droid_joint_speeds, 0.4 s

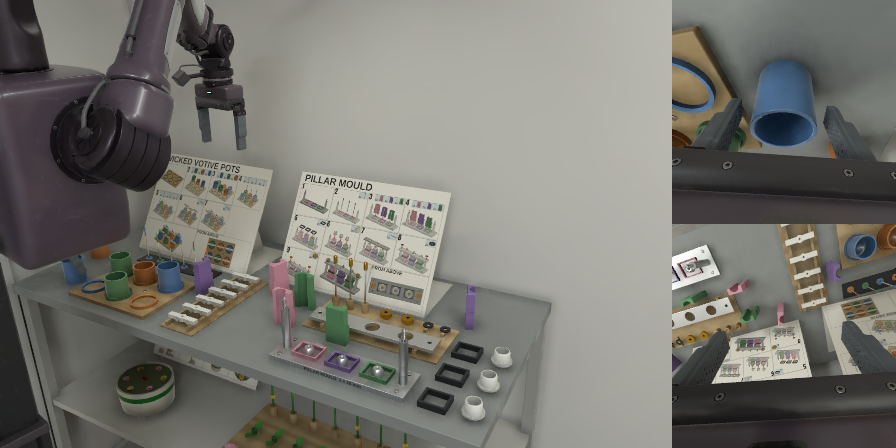R joints 148 -13 -135 84 -29 61 -161, 472 86 421, 0 0 -100, 0 100 0, 110. L joints 66 102 -119 98 -16 3 80, 294 559 46, 36 -2 -93, 6 100 0, 79. Torso joints 871. Base. Camera -325 -970 729, 69 63 -37, 67 -75 -3

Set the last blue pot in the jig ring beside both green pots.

[0.00, 0.00, 0.00, -0.01, 0.00, 0.00, 0.00, 0.00, -0.01, -0.03, -0.02, -0.02, 0.03, 0.00, 0.01, 0.28, 0.000, 0.000, 0.000, 0.000]
